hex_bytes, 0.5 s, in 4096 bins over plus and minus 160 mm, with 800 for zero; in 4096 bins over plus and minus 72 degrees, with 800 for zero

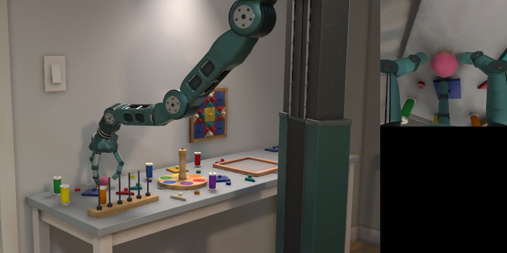R -305 439 1760, -5 100 5, 68 7 -73, 64, tips 0 -40 153, 35 20 152, -35 20 153. Base. Camera 481, 0 15 99, 100 -1 0

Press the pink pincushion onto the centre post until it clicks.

7F381692B800800800B8080089B80177B7B38018947B1801800800800
